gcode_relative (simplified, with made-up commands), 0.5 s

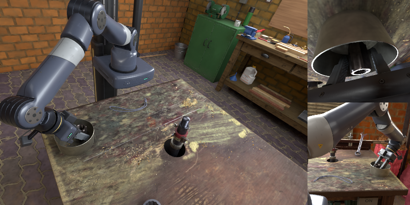R 403 -383 36, -15 56 -82, -97 -25 0, 49. Camera 822 -488 529, -54 57 -62, 62 77 16

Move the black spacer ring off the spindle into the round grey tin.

G91 G1 X1.0 Y0.2 Z21.0 A0.0 B0.0 C0.0 S48.4
